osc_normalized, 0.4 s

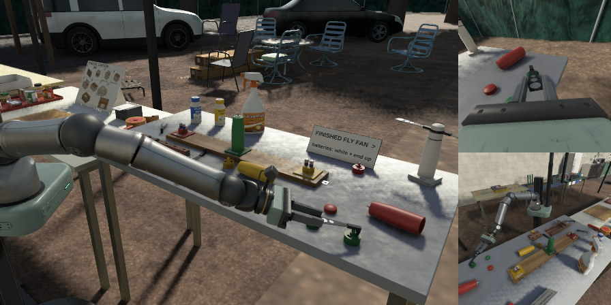R 903 -207 69, 96 -15 -25, -16 -99 -1, 29. Base. Camera 684 -920 566, 1 91 -41, 100 -1 0

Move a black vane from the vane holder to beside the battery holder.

[-0.259, 0.009, 0.008, 0.000, 0.000, 0.000, 0.59, 0.000, 0.000, 0.000]
